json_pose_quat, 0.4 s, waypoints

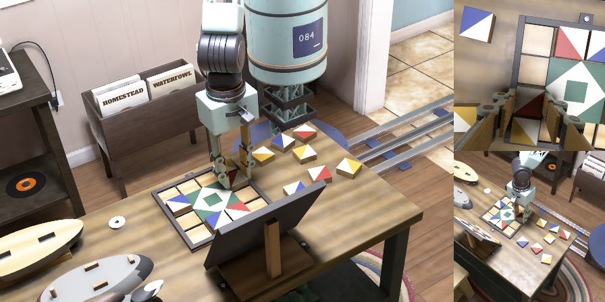R 601 -565 43, -1 0 -100, -1 -100 0, 47. Camera 1565 -1041 944, -71 34 -61, 49 87 -9
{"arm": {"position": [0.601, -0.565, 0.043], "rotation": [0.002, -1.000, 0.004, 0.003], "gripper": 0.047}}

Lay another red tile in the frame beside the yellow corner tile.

{"arm": {"position": [0.601, -0.565, 0.042], "rotation": [0.002, -1.000, 0.004, 0.004], "gripper": 0.060}}
